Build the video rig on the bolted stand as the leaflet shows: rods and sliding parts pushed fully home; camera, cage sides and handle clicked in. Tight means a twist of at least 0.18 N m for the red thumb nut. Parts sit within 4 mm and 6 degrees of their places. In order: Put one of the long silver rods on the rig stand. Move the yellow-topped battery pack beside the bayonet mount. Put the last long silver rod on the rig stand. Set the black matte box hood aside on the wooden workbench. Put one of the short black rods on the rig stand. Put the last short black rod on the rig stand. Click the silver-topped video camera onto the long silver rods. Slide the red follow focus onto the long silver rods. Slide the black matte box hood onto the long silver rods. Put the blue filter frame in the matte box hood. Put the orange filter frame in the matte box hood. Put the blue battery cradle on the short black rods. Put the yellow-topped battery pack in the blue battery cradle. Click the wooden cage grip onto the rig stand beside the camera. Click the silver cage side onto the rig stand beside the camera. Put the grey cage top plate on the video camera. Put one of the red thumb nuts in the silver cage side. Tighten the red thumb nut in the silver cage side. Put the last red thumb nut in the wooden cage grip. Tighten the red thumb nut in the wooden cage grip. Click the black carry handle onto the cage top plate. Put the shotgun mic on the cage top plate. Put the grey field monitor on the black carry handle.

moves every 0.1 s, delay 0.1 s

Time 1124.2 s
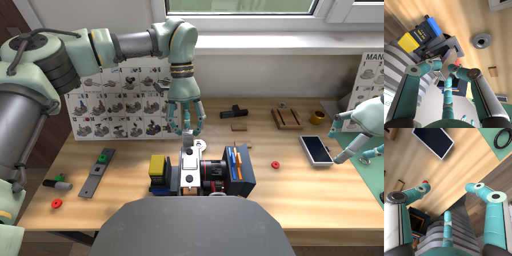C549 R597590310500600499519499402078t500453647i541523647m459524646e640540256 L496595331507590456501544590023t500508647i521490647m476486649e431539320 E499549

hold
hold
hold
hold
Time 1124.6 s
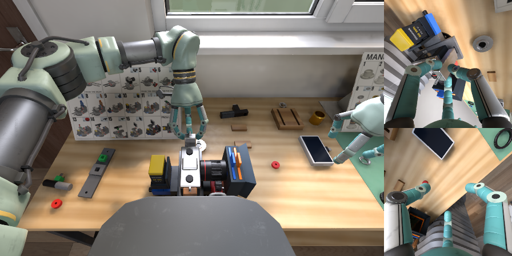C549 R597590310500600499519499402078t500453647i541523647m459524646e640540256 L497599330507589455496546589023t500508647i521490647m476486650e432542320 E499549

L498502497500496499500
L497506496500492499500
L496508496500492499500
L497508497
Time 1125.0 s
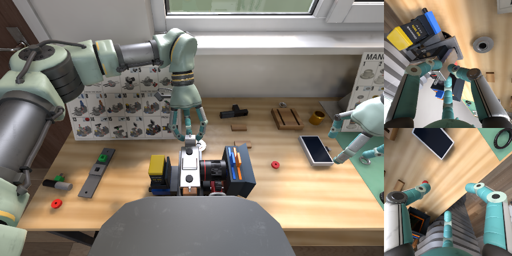C549 R597590310500600499519499402078t500453647i541523647m459524646e640540256 L496601330511589455491546589023t500508647i521490647m476486650e429544320 E499549

L499507498
L500506498
L500504499
hold
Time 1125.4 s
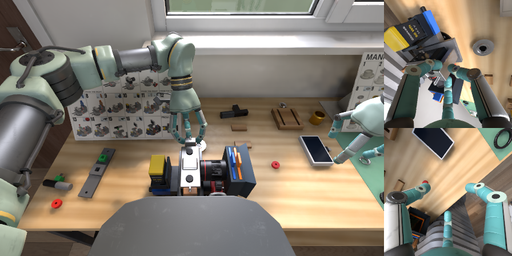C549 R597590310500600499519499402078t500453647i541523647m459524646e640540256 L497603330512589456490546588023t500508647i520490646m476486649e429546320 E499549

Li499499501
Li499498501
Li498497501
Li493497500m509503497
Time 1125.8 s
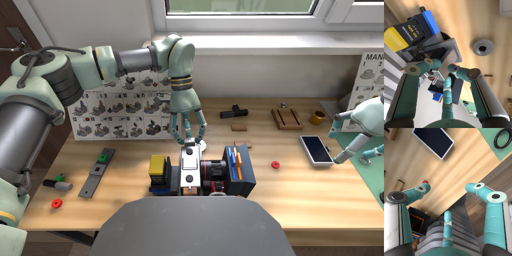C549 R597590310500600499519499402078t500453647i541523647m459524646e640540256 L497604330512589456490546588025t500508647i524489648m478485649e429546320 E499549

Li489498498m507503497
Li491501498m505502498
Li497500499m502501499
Lt500501500i502500500m501500500
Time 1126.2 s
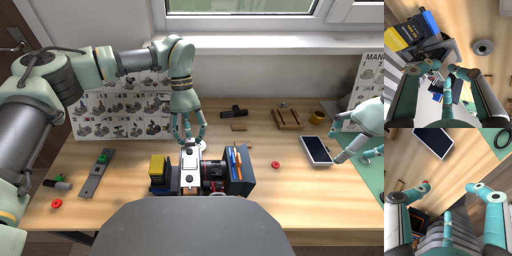C549 R597590310500600499519499402078t500453647i541523647m459524646e640540256 L497604330512589456490546588025t500508647i523488648m477484648e429546320 E499549

Lt500503500i504499500m500499500
Lt500504500i504498500m499498500
Lt500505500i504497500m497497500
Lt500518500i508494499m492496499
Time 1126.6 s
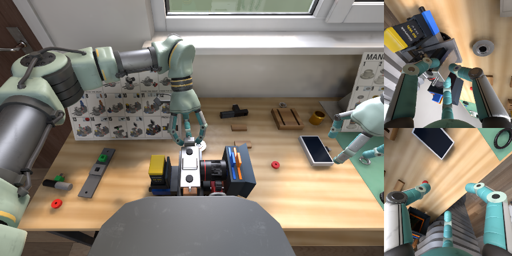C549 R597590310500600499519499402078t500453647i541523647m459524646e640540256 L497604330512589456490546588031t500511647i527487648m476483649e429546320 E499549

Lt500519500m492498498
Li503497499
Li498500500m500502499
Li495502500m503503500
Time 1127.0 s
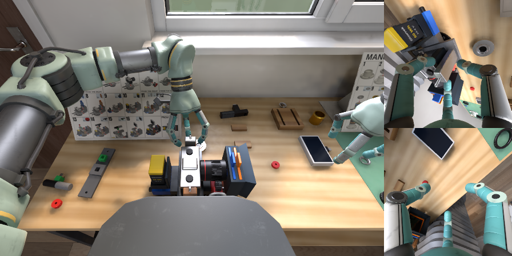C549 R597590310500600499519499402078t500453647i541523647m459524646e640540256 L497604330512589456490546588053t500530647i533482647m469481647e429546320 E499549

Li495502500m504503500
L499497499m503502500
L499490498
L499482498502501500500m501501500
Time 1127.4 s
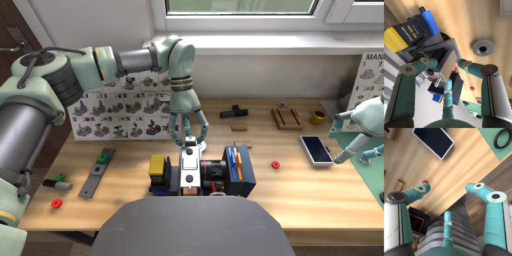C549 R597590310500600499519499402078t500453647i541523647m459524646e640540256 L496604330512589456490546588047t500531647i528484647m472484647e429546320 E499549

L500480497507502501500
L500484495513503502500
L501489494517504503500
L501492494518505504500
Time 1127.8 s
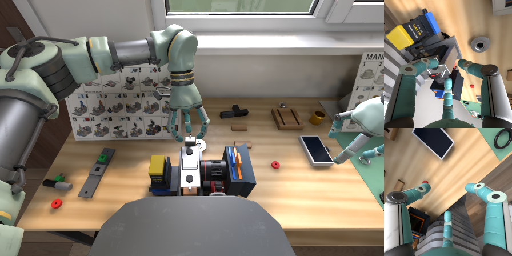C549 R597590310500600499519499402078t500453647i541523647m459524646e640540255 L497598329509593464491537593046t500531647i527484647m473484647e428542319 E499549

L501493494519505504500
L501495494519505504500
L501495493519505503500
L501495494518505503500
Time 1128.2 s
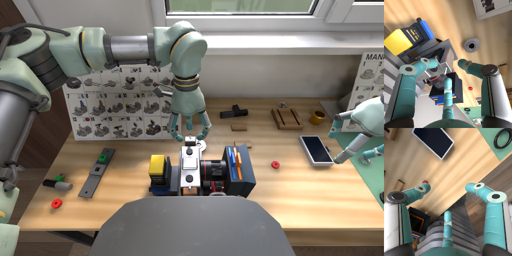C549 R597590310500600499519499402078t500453647i541523647m459524646e640540256 L497597328503599486496514599046t500531647i527484647m473484647e427536319 E499549

L500495495513504502500
L500497497
hold
hold
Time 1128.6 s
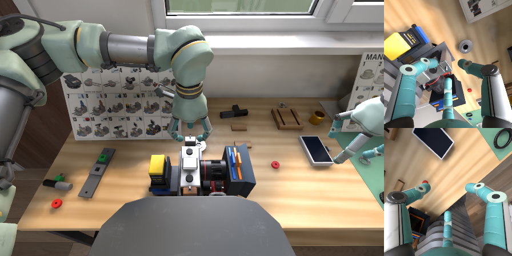C549 R597590310500600499519499402078t500453647i541523647m459524646e640540256 L497596327500600500500500600046t500531647i527484647m473484647e427532318 E499549

hold
Lt500483500i487507501m513507501
hold
Li486508499m513508499
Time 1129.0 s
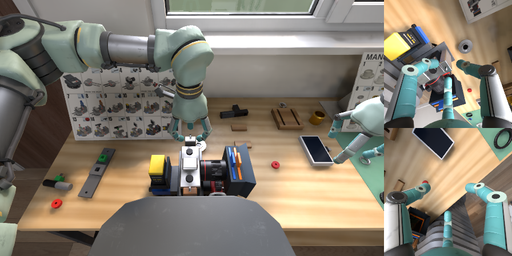C549 R597590310500600499519499402078t500453647i541523647m459524646e640540256 L498596327500600500500500600033t500523647i522487648m478487648e427532318 E499549

hold
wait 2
Lm501500500
hold
hold
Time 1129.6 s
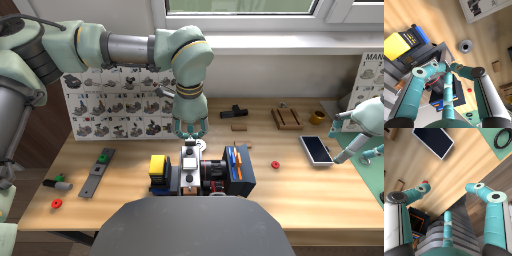C549 R597590310500600499519499402078t500453647i541523647m459524646e640540256 L498596327500600500500500600012t500514647i512493647m488493647e428532318 E499549

L499503499
L499507499
L499511499
L499511499
L499514499
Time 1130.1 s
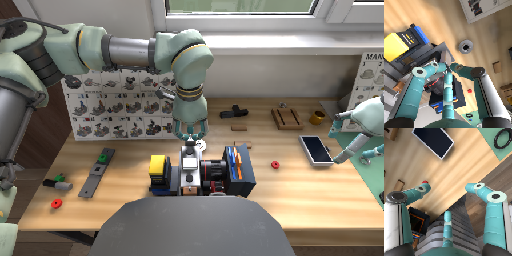C549 R597590310500600499519499402078t500453647i541523647m459524646e640540256 L498597327501600500500500600011t500514647i512494646m488493646e428533318 E499549

L498517499i500499502
L498517500i500497503m501497502
Li500495505m500495504
Li498494504m502494504
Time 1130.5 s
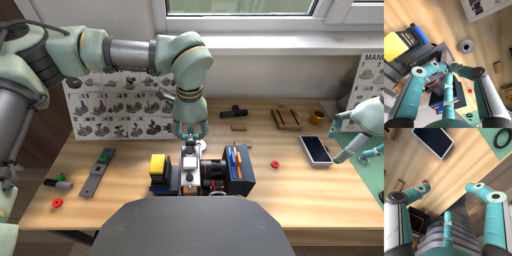C549 R597590311500600499519499402078t500453647i541523647m459524646e640540257 L498598328501600500500500600010t500514647i512495645m488495645e428534320 E499549

Li497494504m502493504
hold
hold
hold
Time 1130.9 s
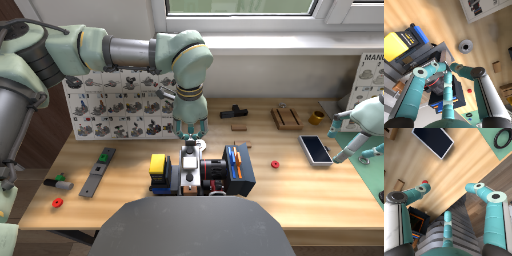C549 R597590311500600499519499402078t500453647i541523647m459524646e640540257 L498597329501600500500500600011t500514647i512493647m489493648e428533320 E499549

L498511499
L498505498
L499502495
L499500492i501501498m499501498
L499500491i504500497m496501497
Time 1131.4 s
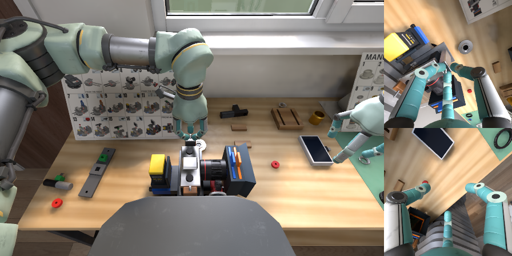C549 R597590310500600499519499402078t500453647i541523647m459524646e640540256 L498597328500600500500500600011t500514647i511493649m489492649e428532319 E499549

Li509498498m491500498
Li504499499m496500499
Li499500500m501500500
Li496501501
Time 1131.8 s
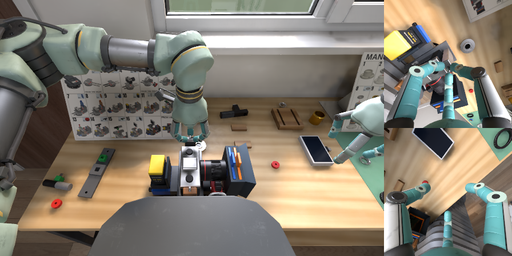C549 R597590310500600499519499402078t500453647i541523647m459524646e640540256 L498597326500600500500500600017t500514647i516492646m484493646e427533318 E499549

Lm503500501
hold
Lt500492499i492504499m508504499
hold
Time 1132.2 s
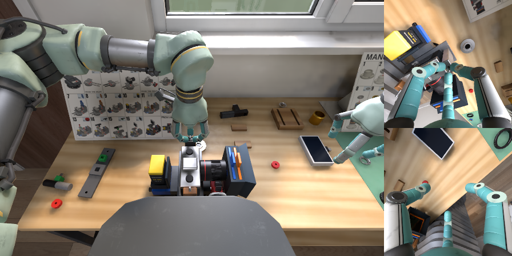C549 R597590310500600499519499402078t500453647i541523647m459524646e640540256 L498597326500600500500500600012t500514647i513493647m487493647e427533318 E499549

hold
Lt500492497i496502498
Lt500489495i495503497m505502498
Lt500486493i493505495m507503497
Lt500484492i491506494m509505496
Lt500483490i489508493m511506495
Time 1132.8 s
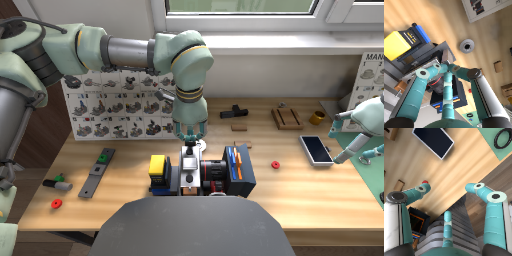C549 R597590310500600499519499402078t500453647i541523647m459524646e640540255 L498597326501600500500500600001t500508647i507495646m493495647e427533318 E499549

Lt500483488i488510491m512508493
Lt500482487i487511490m513509491
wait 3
L499497498
hold
hold
L499497497
hold
hold
Lt500509500i510494500m490494500
Lt500514499i511494499m489494499
Lt500516499m489494499
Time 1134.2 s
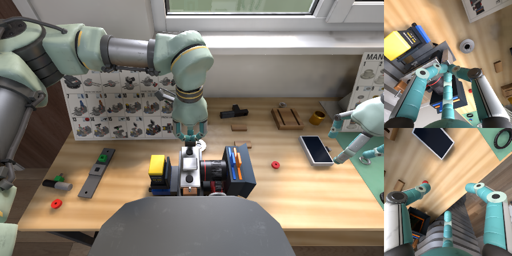C549 R597590310500600499519499402078t500453647i541523647m459524646e640540255 L498597326500600500500500600002t500509646i508495646m493495646e427532318 E499549

Lt500508500m494496500
L499499500t500498501i499500501m500500501
Lt500493502i497502502m503502502
Li496502501
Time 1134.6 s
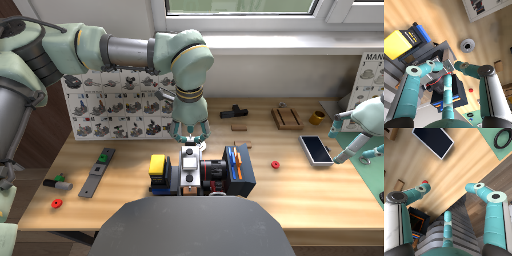C549 R597590310500600499519499402078t500453647i541523647m459524646e640540256 L498597326500600500500500600025t500522645i517490645m483490646e427532318 E499549

hold
hold
hold
L499487500
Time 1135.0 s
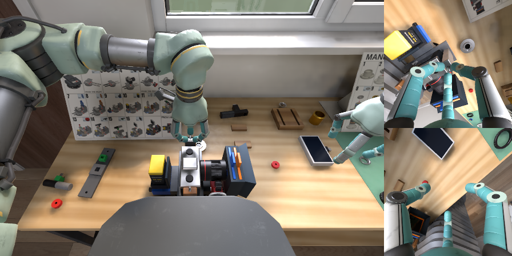C549 R597590310500600499519499402078t500453647i541523647m459524646e640540256 L498597326500600500500500600016t500516647i514492646m486492647e427532318 E499549

L499475502
L499465504
L499466503
L499476502
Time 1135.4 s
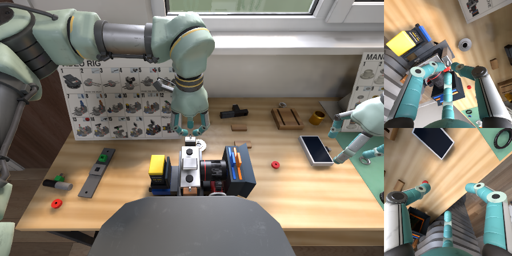C549 R597590310500600499519499402078t500453647i541523647m459524646e640540256 L498589327501600500500500600016t500516647i514492646m486492647e427528317 E499549

hold
hold
hold
hold
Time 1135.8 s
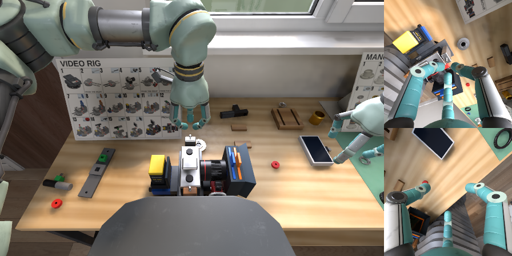C549 R597590310500600499519499402078t500453647i541523647m459524646e640540256 L498584327500600500500500600016t500516647i514492646m486492647e428524316 E499549

hold
L487504497500507500500t500497499i498502499m504502498
L473509496500514500500t500490495i488507493m513508492
L456516495500523500500t500497499i497502499m504503498
L446519495500529500500t500491496i489506494m511507494
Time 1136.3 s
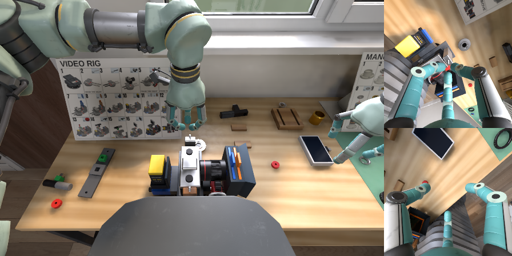C549 R597590310500600499519499402078t500453647i541523647m459524646e640540256 L494586327500600500507500600008t500512645i511494645m491494645e424525316 E499549

L441522494500533500500t500486492i483510488m517510488
L440522493500534500500t500502501i501499501m499499501
L440523493500534500500t500503502
L439522493500534500500t500504502i504497503m496497503
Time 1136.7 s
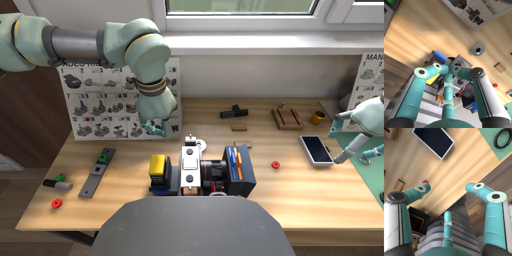C549 R597590310500600499519499402078t500453647i541523647m459524646e640540256 L475593325501600500543500590000t500508644i506497643m494497643e406528310 E499549

L439522493500534500500t500498499i498501499m502501499
L439522493500534500500t500502501i503498502m497498502
L439523493500534500500m497498502
L440523493500534501500i503498502
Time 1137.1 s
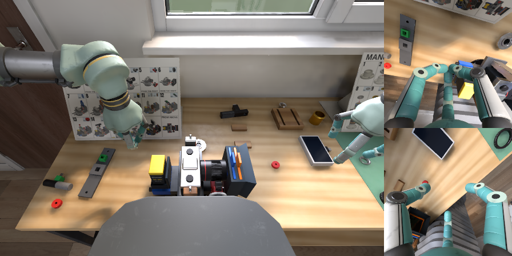C549 R597590310500600499519499402078t500453647i541523647m459524646e641540256 L454602323501600500576500565003t500510645i508496644m493496644e388531300 E499549

L440523494501534501500
L440522494501534500500
L440522494500534500500
L441521494500534500500
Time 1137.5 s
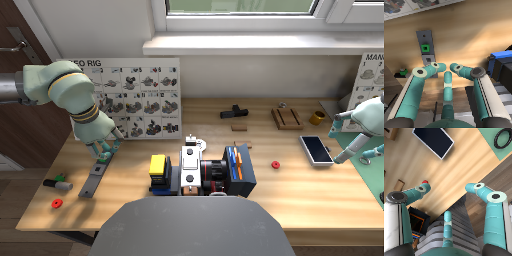C549 R597590310500600499519499402078t500453647i541523647m459524646e641540256 L433610321500600500595500530009t500513646i511494646m489494647e374535286 E499549

L448519494500530501500
L458515495501525500500
L474509496500515500500
L488504498500507500500
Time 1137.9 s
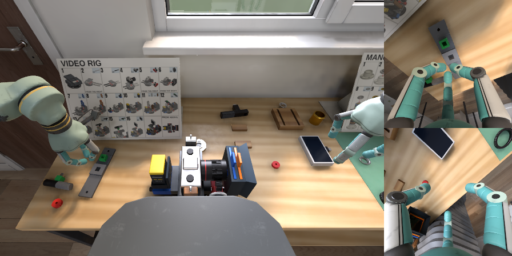C549 R597590310500600499519499402078t500453647i541523647m459524646e641540256 L414617320501600500600499493009t500513646i511494646m489494647e365538273 E499549

hold
hold
hold
hold
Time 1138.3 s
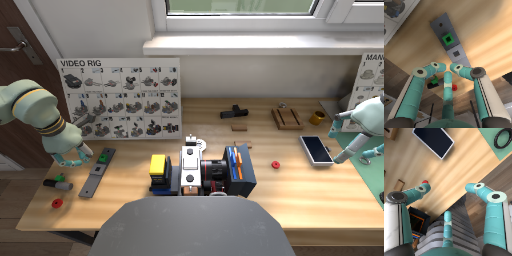C549 R597590310500600499519499402078t500453647i541523647m459524646e641540256 L411619320501600500599499487009t500513646i511494646m489494647e364539271 E499549

hold
hold
hold
L501499499
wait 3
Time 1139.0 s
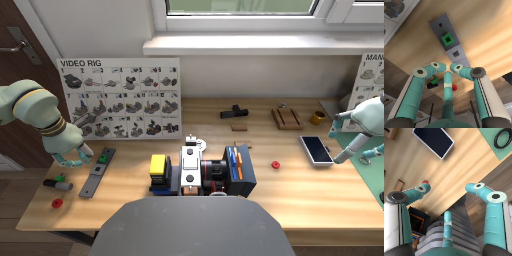C549 R597590310500600499519499402078t500453647i541523647m459524646e641540256 L412619319500600500599499487009t500513646i511494646m489494647e364539272 E499549

Lt500512500m499499500
Lt500522501
Lt500528503
Lt500531501
Lt500529499
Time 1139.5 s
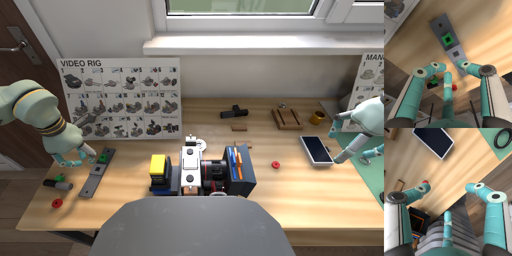C549 R597590310500600499519499402078t500453647i541523647m459524646e641540256 L412619319500600500599499487023t500533648i511494646m488493647e364539272 E499549

hold
hold
hold
hold
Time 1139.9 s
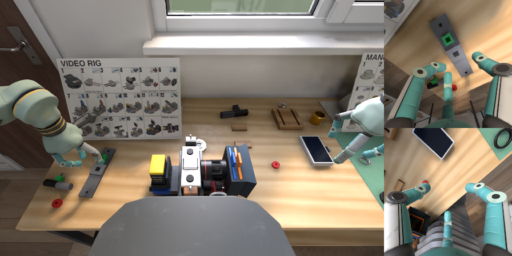C549 R597590310500600499519499402078t500453647i541523647m459524646e641540256 L412619319500600500599499487042t500561647i511494646m488493647e364539272 E499549

L499509500
L498520500500501501500
L498527500
L498527500
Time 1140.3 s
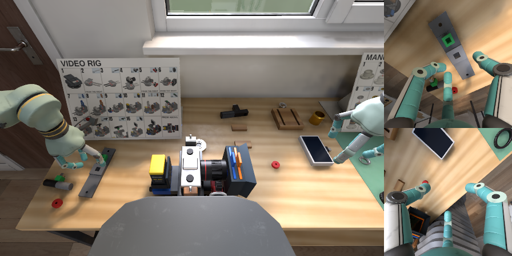C549 R597590310500600499519499402078t500453647i541523647m459524646e641540256 L411623320500600499599500487042t500562647i511494646m488493647e364540272 E499549

L499525500
L499522499
L500514499
hold
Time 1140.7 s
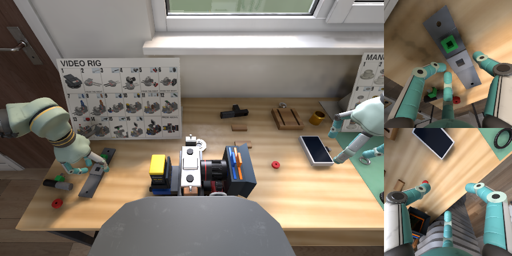C549 R597590310500600499519499402078t500453647i541523647m459524646e641540256 L411632320500600499599500486042t500562647i511494646m488493647e365544275 E499549

hold
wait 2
Lt500482500i499500500m502501500
hold
Lt500484499m501501500
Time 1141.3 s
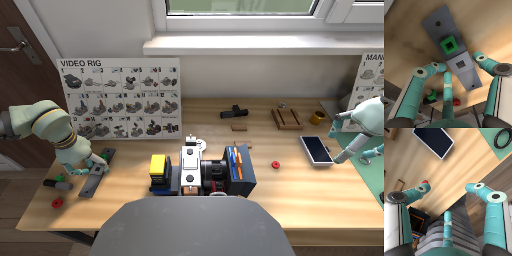C549 R597590310500600499519499402078t500453647i541523647m459524646e641540256 L411633320500600500599500486040t500558647i511494646m489493647e365545275 E499549

Lt500485498m501502500
Lt500481496i499504500m501504499
Lt500478495i499507500m502507498
Lt500477495i499511499m502510497
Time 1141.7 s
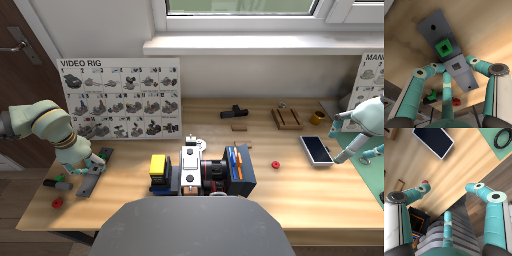C549 R597590310500600499519499402078t500453647i541523647m459524646e641540256 L411633320500600500599500486033t500546647i510490647m489491648e365545275 E499549

Lt500476495i498515497m502514496
Lt500475495i498518495m503518494
hold
hold
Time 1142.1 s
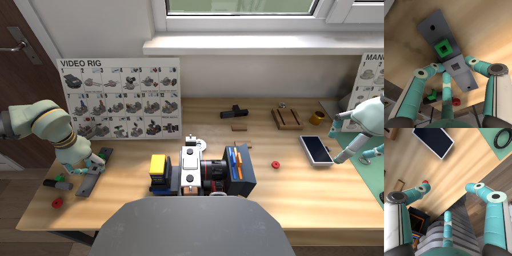C549 R597590310500600499519499402078t500453647i541523647m459524646e641540256 L411633320500600500599500486033t500545647i510491648m489491648e365545275 E499549

L500489499
L500478499
L500468499
L500467499
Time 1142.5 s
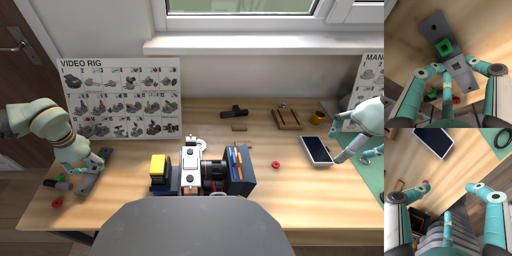C549 R597590310500600499519499402078t500453647i541523647m459524646e641540256 L411630320500600500599500486032t500546647i510492648m489492647e365544274 E499549

L500477499
L500488499
L500496499
hold
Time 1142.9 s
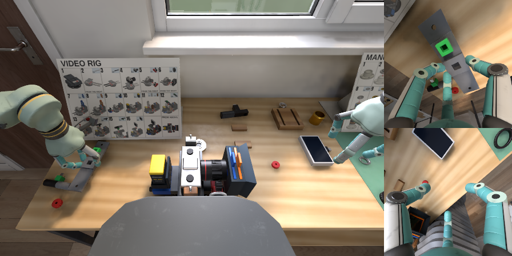C549 R597590310500600499519499402078t500453647i541523647m459524646e641540256 L411622320500600500599500486032t500546647i510492648m489492647e364541272 E499549

hold
L510492498e504495507
L521485496501499500500e507490511
L535476494501498500500
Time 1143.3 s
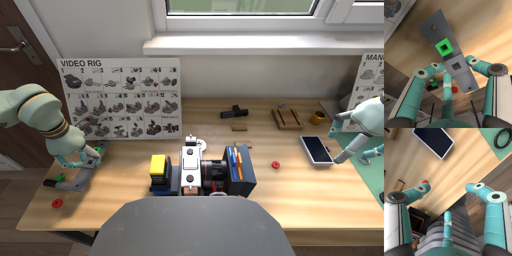C549 R597590310500600499519499402078t500453647i541523647m459524646e641540256 L413621320500600500599500486032t500546647i510492648m489492647e364541273 E499549

L544472492501497500500
L550467491501497500500
L551466490
L551466490500497500500
